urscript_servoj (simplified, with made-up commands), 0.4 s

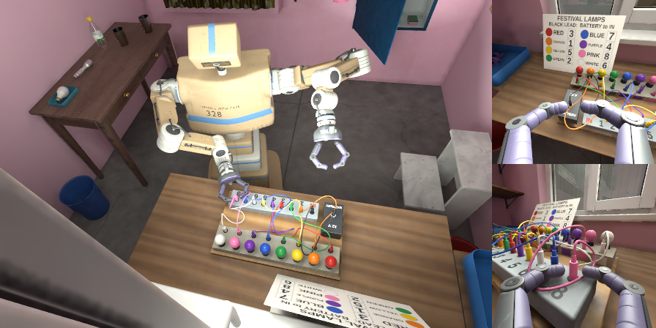R joints 100 -10 -120 99 -58 -92 -90, 526 34 63, 95 30 0, 30 -95 -2, 23, tips 0 -21 130, 0 19 130. L joints 153 59 -117 117 -65 -13 -125, 534 371 240, 84 0 -54, 1 -100 0, 17, tips 0 17 130, 0 -16 130. Torso joints 304. Base. Camera 1097 163 1048, -60 -7 -80, 1 99 -10
right: servoj([1.7376, -0.1683, -2.1018, 1.7275, -1.0118, -1.5984, -1.5689])
right: rq_move(209)
right: set_thumb([0.000, -0.021, 0.130])
right: set_index([0.000, 0.019, 0.130])
left: servoj([2.6680, 1.0338, -2.0436, 2.0368, -1.1396, -0.2185, -2.1775])
left: rq_move(222)
left: set_thumb([0.000, 0.017, 0.130])
left: set_index([0.000, -0.016, 0.130])
set_torso([0.304])
set_base([0.000, 0.000, 0.0000])

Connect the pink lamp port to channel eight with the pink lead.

right: servoj([1.7290, -0.1262, -2.0249, 1.7711, -1.0457, -1.6150, -1.6170])
right: rq_move(211)
right: set_thumb([0.000, -0.020, 0.130])
right: set_index([0.000, 0.018, 0.131])
left: rq_move(221)
